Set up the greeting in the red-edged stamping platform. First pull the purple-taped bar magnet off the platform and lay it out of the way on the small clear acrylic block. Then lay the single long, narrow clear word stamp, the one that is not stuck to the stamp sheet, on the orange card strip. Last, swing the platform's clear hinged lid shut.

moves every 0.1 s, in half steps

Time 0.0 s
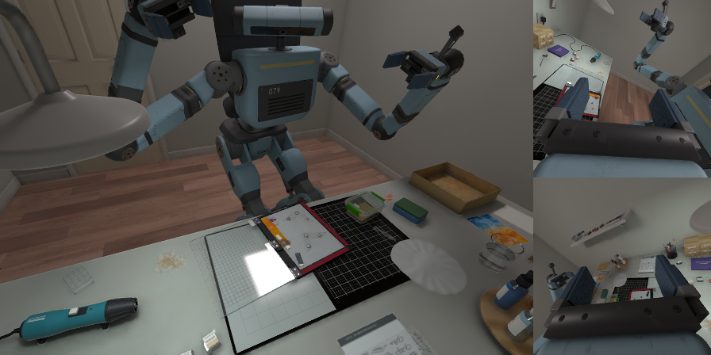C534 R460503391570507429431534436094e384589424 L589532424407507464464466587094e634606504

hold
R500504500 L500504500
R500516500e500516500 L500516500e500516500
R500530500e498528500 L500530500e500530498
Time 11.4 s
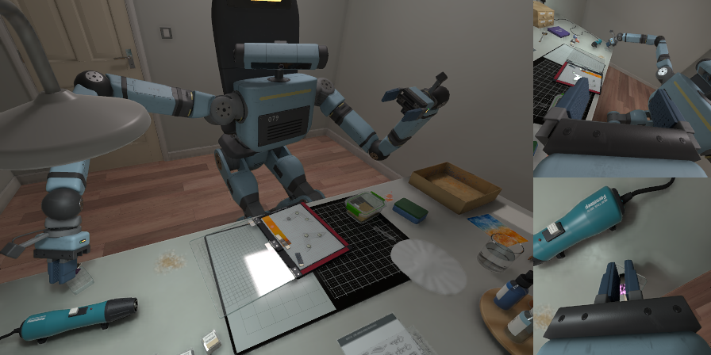C534 R377637337497585447400500506012e364553450 L604562444407507464464467587094e643640518

R500516500
R500530500
R500532500
R500522500
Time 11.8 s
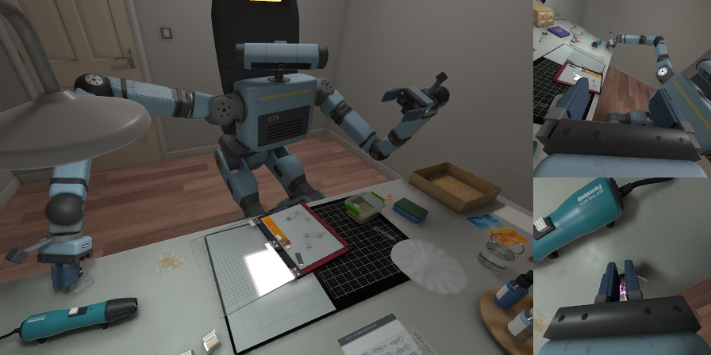C534 R377642337497585448400500506012e364555448 L604562443407507464464466587094e643640518

R502510500
hold
hold
hold
R498500500500500500494
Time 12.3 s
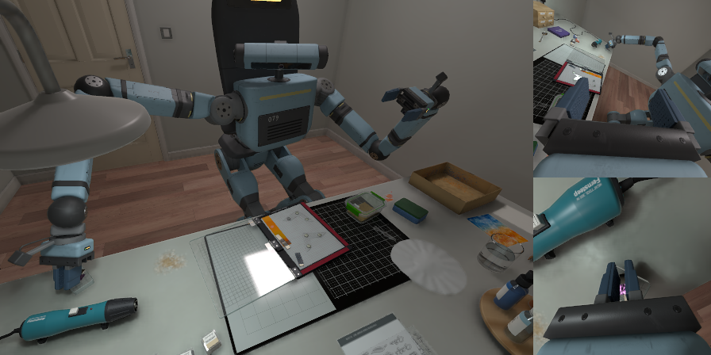C534 R377643337497585448400500506012e364555448 L604562444407507464464467587094e643640518

R498500500500500500506
R500498500
hold
hold
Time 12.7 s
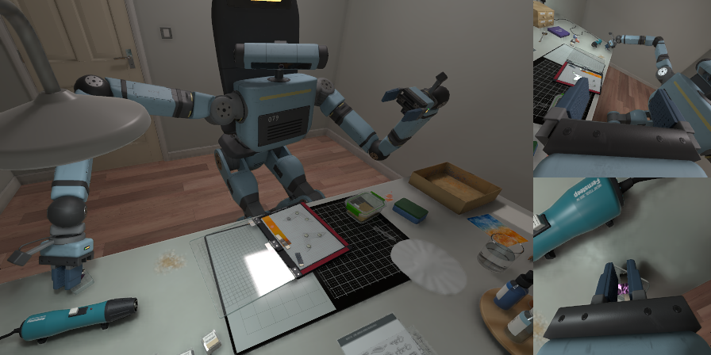C534 R377643337497585448400500506018e364555448 L604562444407507464464467587094e643640518

hold
hold
R500484500
R504464502
R524444504498496498500
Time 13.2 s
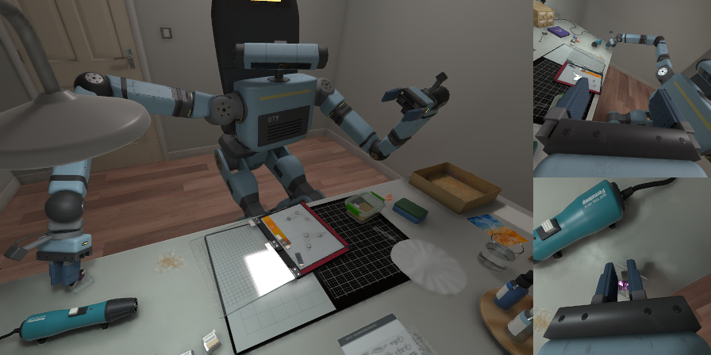C534 R378638338497585447400500506018e364553449 L604562443407507464464467587094e643640518

R550438507494492494500e502470520
R574448511492488492500e504470518
R594466516492486490503e504478510
R602484516492488490500
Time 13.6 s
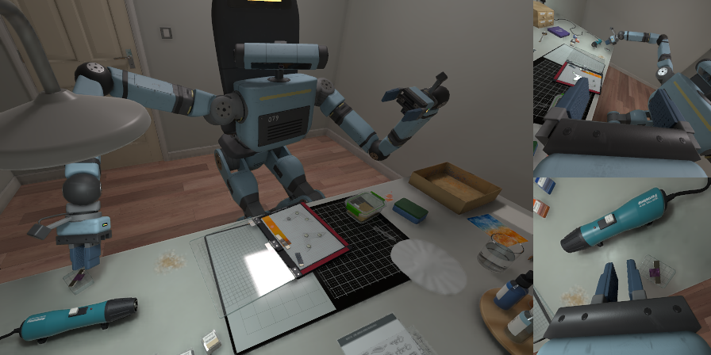C534 R396627340507582443400507497018e365547453 L604562444407507464464467587094e644640518

R604494516492488492500
R606498518492488492500
R606498518492490492500
R606498518492490492500
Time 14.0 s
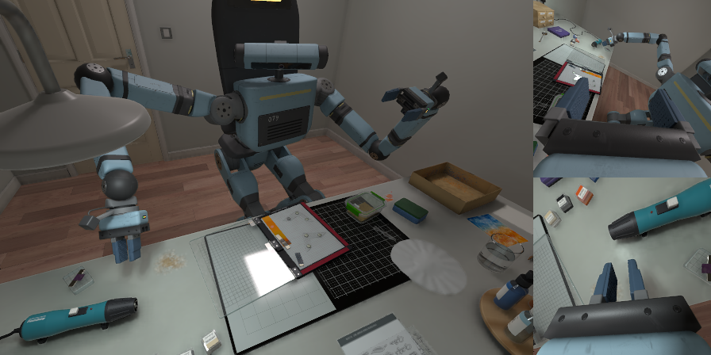C534 R419627344517577439401512488021e366547451 L604562444407507464464467587094e643640518

R606498516492488492500
R604498516492488492500
R604498518492490492503
R606498518498490496500
